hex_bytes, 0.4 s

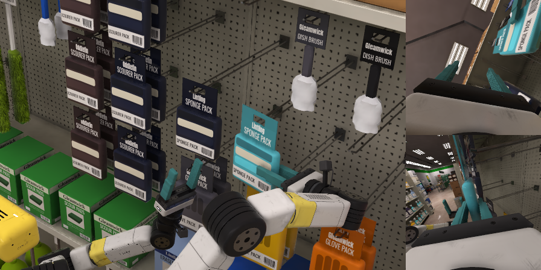R 197 964 1466, -68 5 73, 73 0 68, 29. L -13 1004 1515, 23 -96 -14, 72 7 69, 80. Camera 2274, 2 51 86, 100 -3 0

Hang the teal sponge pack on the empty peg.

96155593078F9E27F7C4C9748B07098B954B74645D
